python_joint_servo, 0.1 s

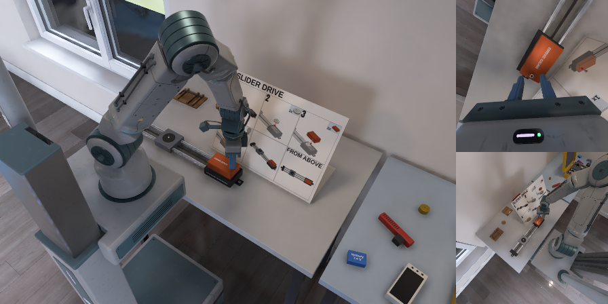R joints 75 32 47 138 -52 29 -111, 337 -184 93, 0 1 -100, 81 59 0, 34. Torso joints 600. Base. Camera -325 -625 960, 57 39 -72, 57 -82 0
arm.servo_j([1.316, 0.557, 0.828, 2.408, -0.902, 0.513, -1.932])
arm.gripper.move(0.034)
torso.move(0.600)
base.move(0.000, 0.000, 0.000)

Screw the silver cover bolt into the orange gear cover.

arm.servo_j([1.293, 0.568, 0.802, 2.410, -0.927, 0.498, -1.908])
arm.gripper.move(0.017)
